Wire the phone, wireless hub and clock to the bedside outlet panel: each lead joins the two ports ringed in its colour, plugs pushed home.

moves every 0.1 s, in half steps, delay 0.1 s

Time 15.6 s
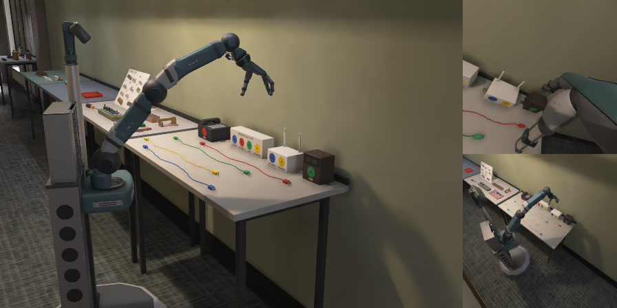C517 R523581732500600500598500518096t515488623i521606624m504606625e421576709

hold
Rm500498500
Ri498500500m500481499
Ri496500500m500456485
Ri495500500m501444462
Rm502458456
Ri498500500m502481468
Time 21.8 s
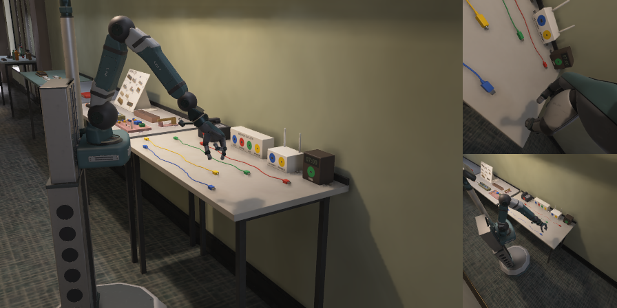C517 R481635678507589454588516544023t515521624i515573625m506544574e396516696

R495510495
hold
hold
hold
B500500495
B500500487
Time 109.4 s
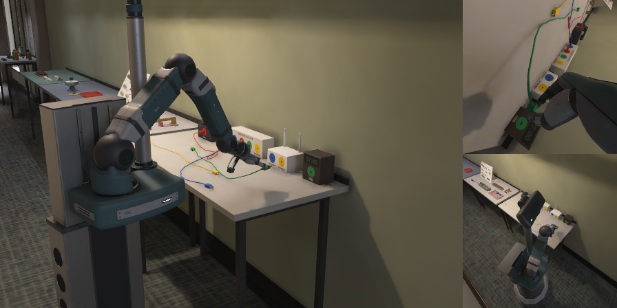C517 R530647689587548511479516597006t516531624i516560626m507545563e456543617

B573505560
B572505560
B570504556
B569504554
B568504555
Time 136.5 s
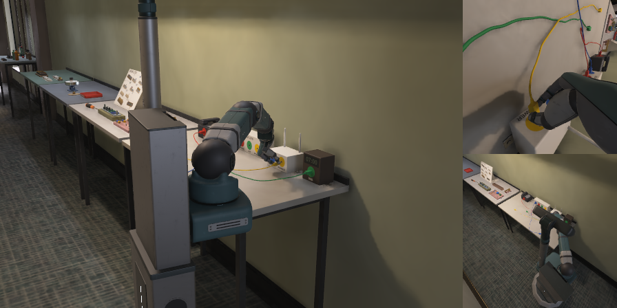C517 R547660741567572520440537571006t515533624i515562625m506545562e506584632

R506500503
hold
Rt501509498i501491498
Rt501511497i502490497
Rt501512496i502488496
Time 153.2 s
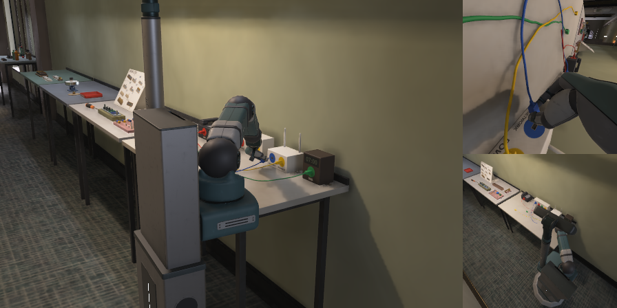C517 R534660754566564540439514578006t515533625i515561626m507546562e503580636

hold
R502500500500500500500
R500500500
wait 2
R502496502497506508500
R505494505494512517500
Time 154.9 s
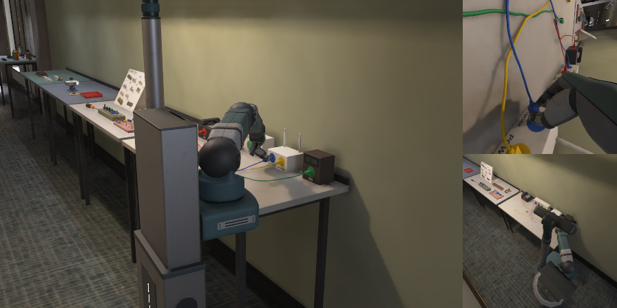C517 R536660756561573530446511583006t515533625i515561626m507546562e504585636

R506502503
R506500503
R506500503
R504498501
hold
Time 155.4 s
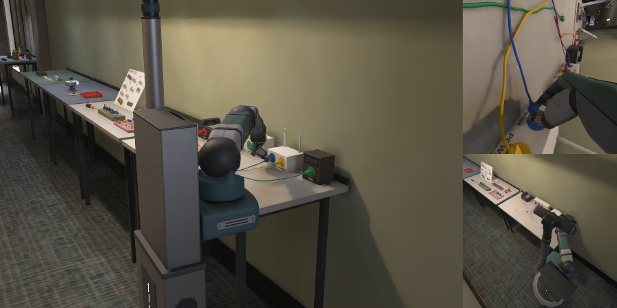C517 R538660756562573530446512583006t515533625i515561626m507546562e505588637

Rt502511497i502489497
Rt502510497i502490497
Rt502514496i502487496m500499501
R500500500500500500500t502517494i503484494
R502500500t502518494i503483494
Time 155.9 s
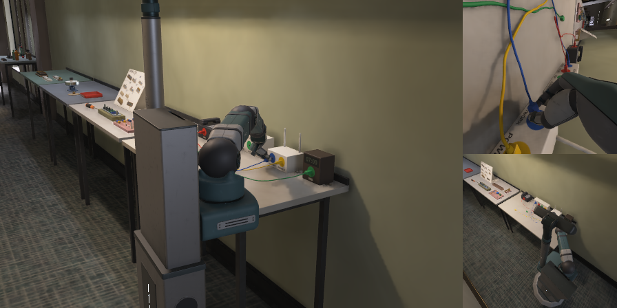C517 R538660756562573530446511583005t515533625i516561626m507545563e505588637

R504500500
R508500501i502482493m500501499
R510498503500502500500t502521492i502479491
R512498502t502525491i503476490
R512498502t502529488i504473488
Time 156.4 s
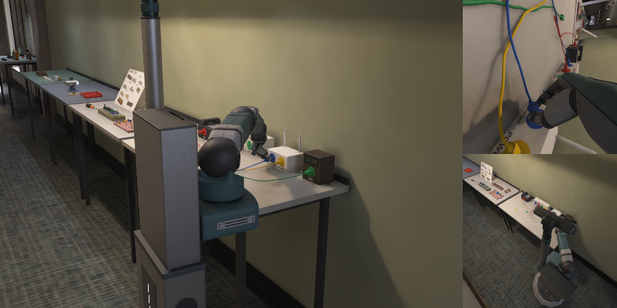C517 R538660757562573529446512584005t516533625i516560625m507545562e505589637

R512500502t503532486i506471486
R514498502t504535484i507468484
R517498504500502500500t504536482i507466482
R519500504
R520502501502502500500
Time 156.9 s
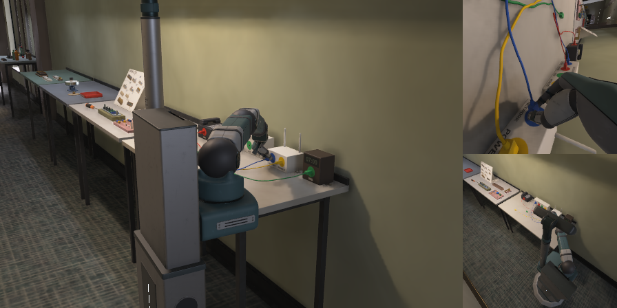C517 R540659757562573529447512584004t517534624i516560625m507546562e506592637

R522502501
R520502500500502500500
R520502498t503535483
hold
hold
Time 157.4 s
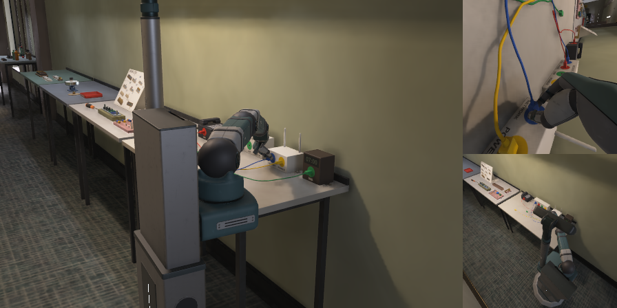C517 R541659758562573529447511584003t517534624i516560625m507546562e506593637

R510502501t502527489i505473488
R502500502500500500500t500509497i501490497
Rt500499500i500501500
R506500499t500498500i500504500
Rt500496500i500506500
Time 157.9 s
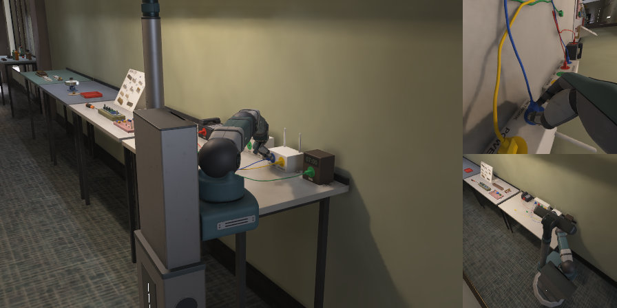C517 R541659758562573529447511584007t516532625i516561625m507546562e506594637

R504500500t500491500i500509500m500499505
Rt499492500i499509500m500498507
Rt499496500i499503500m499499508
R498496500t499496500i499503500m499499507
R489476493500498500500t499496500i500502500
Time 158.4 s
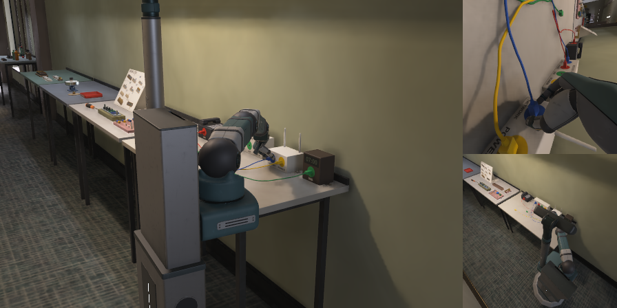C517 R541659758562573529447511584018t515524625i515571625m506544570e506593637

R480454482m500500502
R487444457m500500502
R500452432500502500500
R517466413498506500500
R533480405496510502500
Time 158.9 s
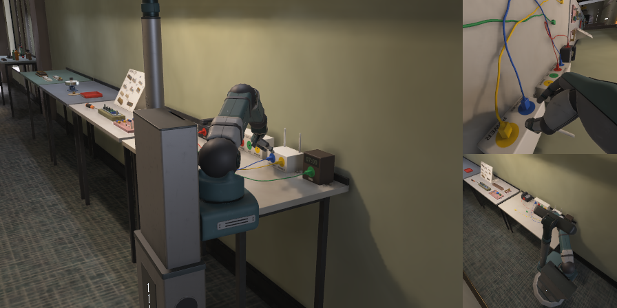C517 R539647747562573529447511584023t515520625i515574625m506543574e505569632

R542488402498512502500
R544490402498512502500
R546490400496512502500
R548492401496514502500
R548492401498514502500
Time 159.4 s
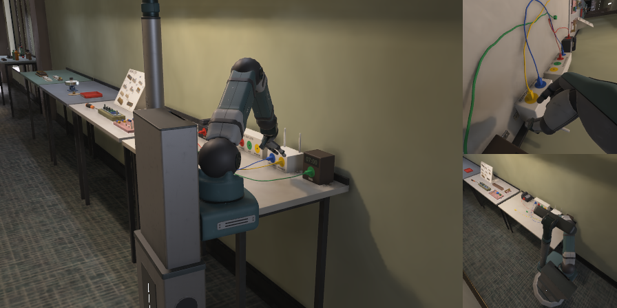C517 R549644720563574522456511589023t515520625i515574625m506543574e508547619

R548492401498514502500
R548492401498514502500
R548494403498516502500
R548494403498516502500
R548494401498516502500
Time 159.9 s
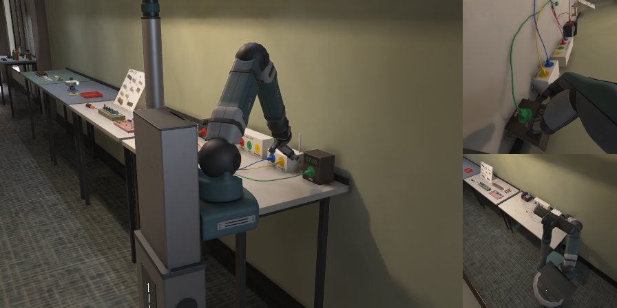C517 R561642693565575512469511594023t515520625i515574625m506543574e511535606

R546494400498518502500
R544494400498518502500
R544494402498518502500
R542494400498520502500
R540494398498520502500
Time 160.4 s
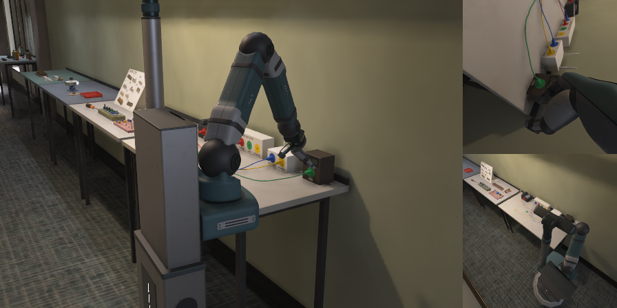C517 R572640666564577501485511598023t515520625i515574625m506543574e513527594

R539494396498520502500
R539496396498522502500
R537496397498522502500
R536496397498522502500
R533496395498524502500
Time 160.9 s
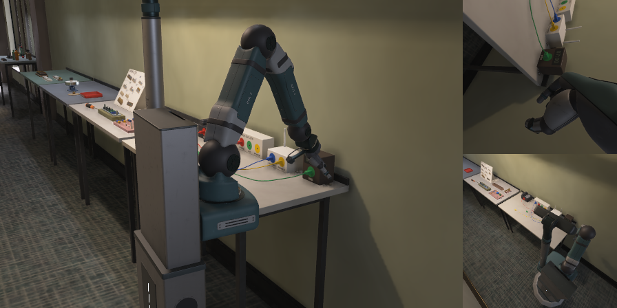C517 R581639638561578488505512599023t515520625i515574625m506543574e514521581

R533496395498526502500
R533498393498526502500
R531498391498526502500
R529498394500528502500
R529498392500528502500
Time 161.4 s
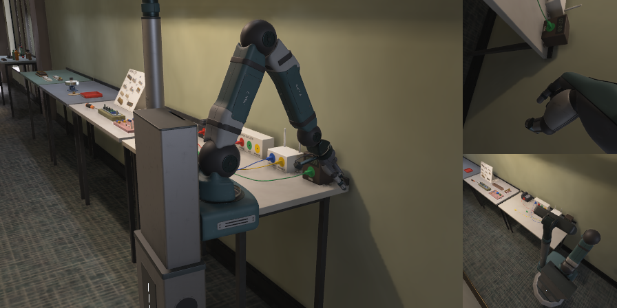C517 R589638610555579474528512595023t515520625i515574625m506543574e513518571

R527498390498528502500
R525498390500528504500
R523500390500530504500
R522500388500530502500
R518498389500530502500
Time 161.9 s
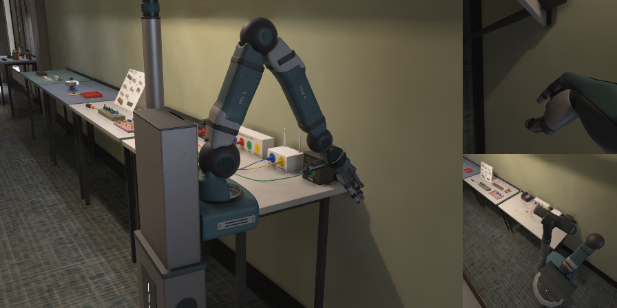C517 R594638581543581461552513584023t515520625i515574625m506543574e513516562

R514498387500530502500
R510498388500530502500
R504500387500530504500
R500500385500530504500
R496500386500530502500
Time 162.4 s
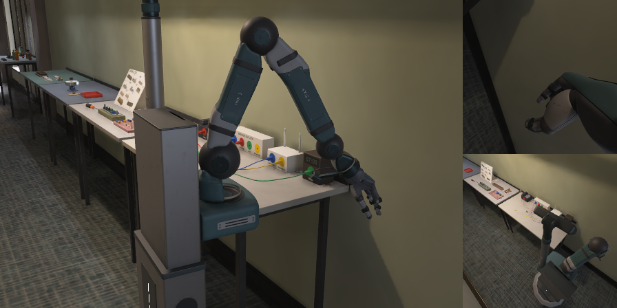C517 R596638552528583452573514567023t515520625i515574625m506543574e512516555

R490498386500530502500
R486498387500532502500
R482500387502532502500
R478500388500532502500
R474498388500530502500
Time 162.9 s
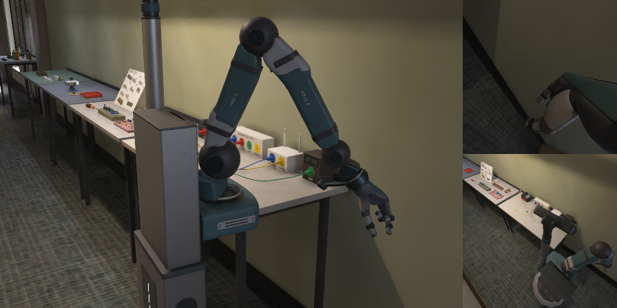C517 R591638523512584447589514543023t515520625i515574625m506543574e512516548

R468500389500530502500
R464500392502530502500
R463498394502530502500
R459498394502530502500
R452500393502530502500
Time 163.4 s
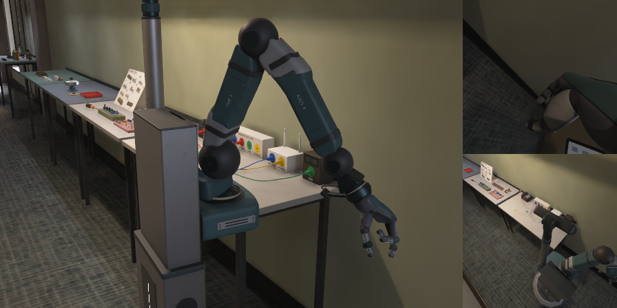C517 R582638495496586448597515517023t515520625i515574625m506543574e511516541

R451500395500530502500
R447500400502528502500
R448498406502526502500
R454498419500522500500
R462500436500518500500
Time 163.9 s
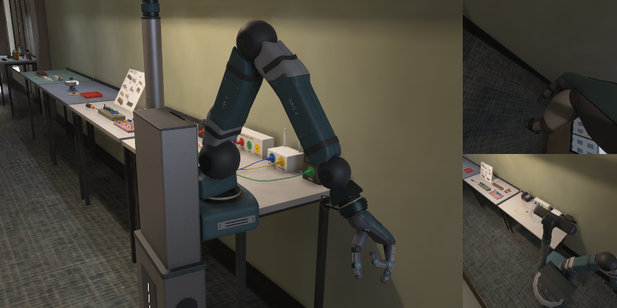C517 R568638470481587454598516491023t515520625i515574625m506543574e509518532

R477500461
hold
hold
R498500498500500500500
hold
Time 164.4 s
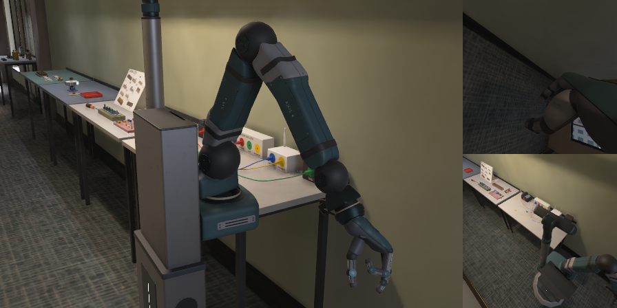C517 R564638463479587455598516485023t515520625i515574625m506543574e509518529

hold
B499500502
B497500506
B495500513
B492500521
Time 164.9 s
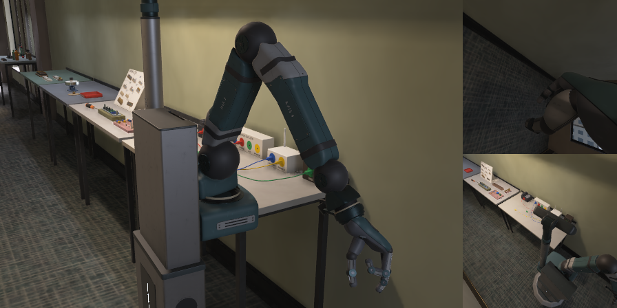C517 R564638464479587455598517486023t515520625i515574625m506543574e508518529

R500500502 B489500528
B486500534
B484499541
B482499547
B479499551
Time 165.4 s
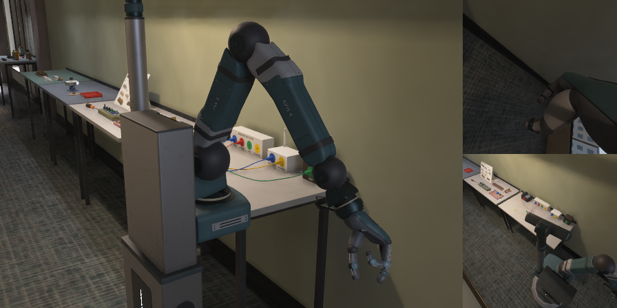C517 R568638473485587452599516499023t515520625i515574625m506543574e505518530

B477499556
R500498500 B475499562
B473498567
B472498571
R500500500 B471498573
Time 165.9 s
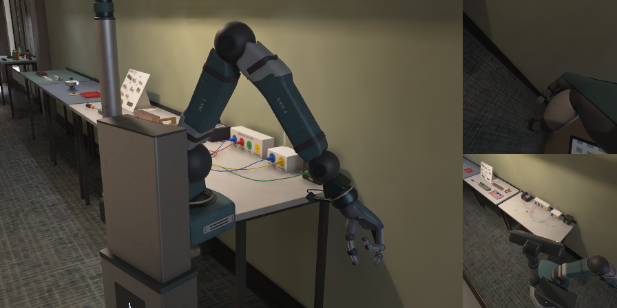C517 R571638490497587450596516522023t515520625i515574625m506543574e496518531

B469498575
B468497579
B467497582
B467497581
B467497581
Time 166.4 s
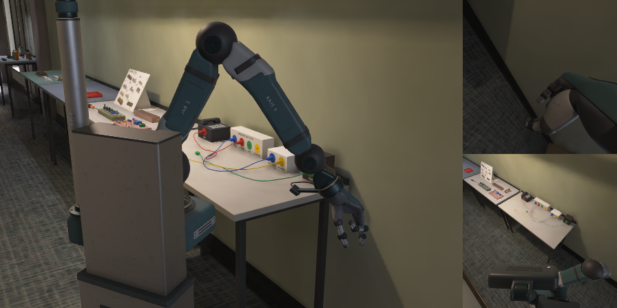C517 R569638513512587451585516550023t515520625i515574625m506543574e486518530

B467497582
B467497581
B467497580
B468497578
B469497576
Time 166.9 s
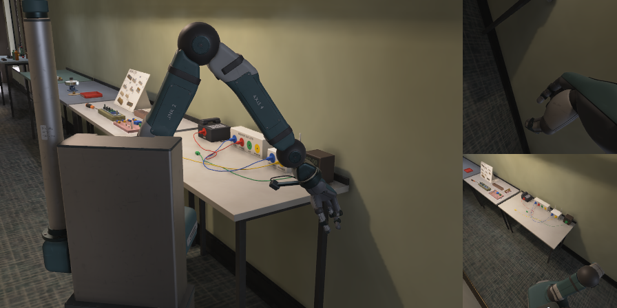C517 R560638534526587458565516574023t515520625i515574625m506543574e476518524

B470497573
B472497569
B474498565
B475498561
B477498558
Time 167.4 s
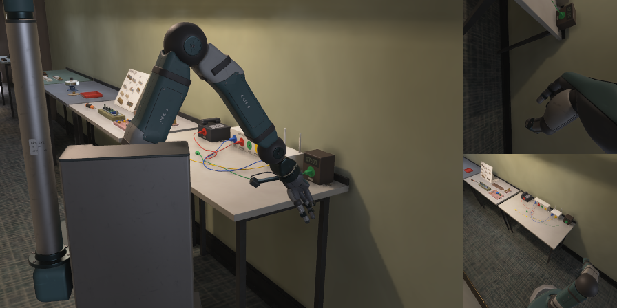C517 R547638550537587466543516589023t515520625i515574625m506543574e468518517

B479498553
B481498546
B484498540
R500500500 B487499533
R500500500 B489499528
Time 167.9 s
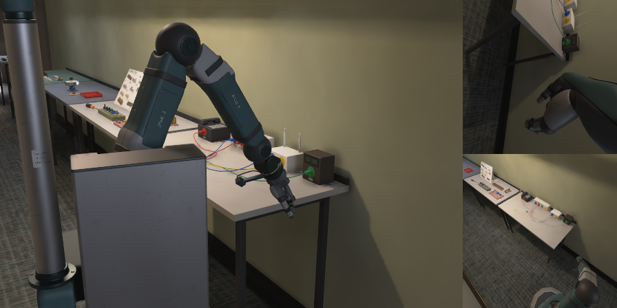C517 R537638558542587474526516595023t515520625i515574625m506543574e465518511

B491499522
B494499516
R502500500 B497499509
B501499504
B504499502
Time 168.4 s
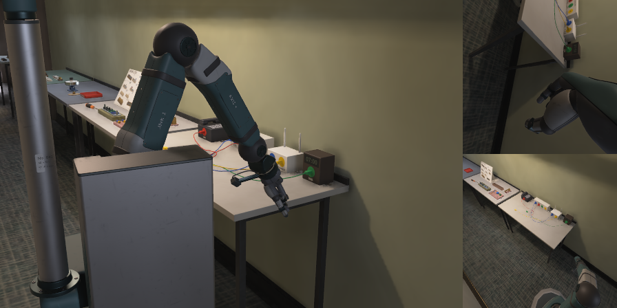C517 R533638560544587476520516597023t515520625i515574625m506543574e464518508

B508499503
B513499505
B517499506
B521499508
B525499509
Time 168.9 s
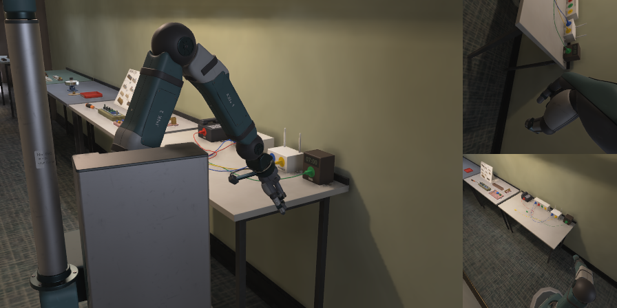C517 R531638565544587476521516596023t515520625i515574625m506543574e462518513

B529500511
B533500513
B537500513
B540501512
B543501513
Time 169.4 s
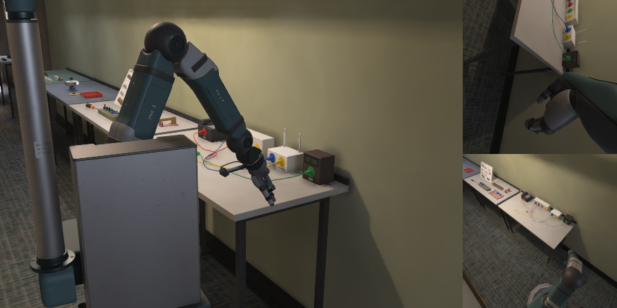C517 R524638582544587476521516596023t515520625i515574625m506543574e456518529

B547501512
B551502511
B554502511
B556502508
B559502507
